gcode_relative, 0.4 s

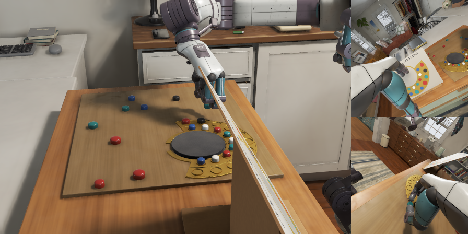R 653 34 41, 0 0 -100, -28 96 0, 4, tips 24 39 133, 27 73 136, 9 54 79. L 508 527 321, 0 0 -100, -100 0 0, 119, tips 21 14 152, 30 -130 154, 6 -130 154. Base. Camera 858 1009 479, -11 -90 -43, -99 13 -2

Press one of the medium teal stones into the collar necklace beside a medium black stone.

T1 G91 G1 X-9.7 Y42.6 Z-8.3 A-0.2 B-0.2 C2.4 S0.0
